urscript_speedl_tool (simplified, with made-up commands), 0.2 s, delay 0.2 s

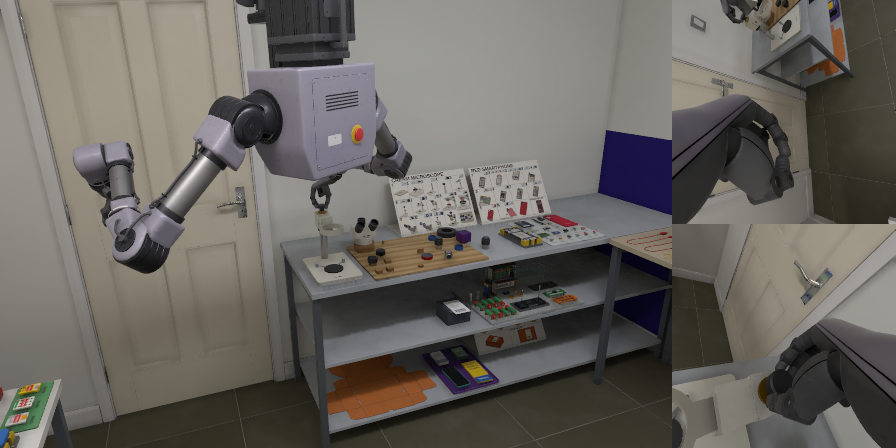R -89 599 1972, 0 100 -1, -89 0 46, 27, tips 16 26 124, 22 68 125, 5 68 125, -12 43 56, -28 40 51. L -633 427 1283, -42 91 2, -54 -23 -81, 0, tips 15 -40 108, 21 -51 109, 5 -44 68, -12 -41 61, -27 -38 55. Base. Camera 1639, -2 33 94, 100 5 0

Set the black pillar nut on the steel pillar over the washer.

right: speedl(in_tool([-0.002, 0.005, 0.000, 0.01, 0.01, 1.39]), a=5)
right: rq_move(223)
right: set_thumb([0.000, 0.000, 0.000])
right: set_index([0.000, 0.000, 0.000])
right: set_middle([0.000, 0.000, 0.000])
right: set_ring([0.000, 0.000, 0.000])
right: set_little([0.000, 0.000, 0.000])
left: speedl(in_tool([0.000, 0.000, 0.000, 0.00, 0.00, 0.00]), a=5)
left: rq_move(255)
left: set_thumb([0.000, 0.000, 0.000])
left: set_index([0.000, 0.000, 0.000])
left: set_middle([0.000, 0.000, 0.000])
left: set_ring([0.000, 0.000, 0.000])
left: set_little([0.000, 0.000, 0.000])
set_base([0.000, 0.000, 0.00])
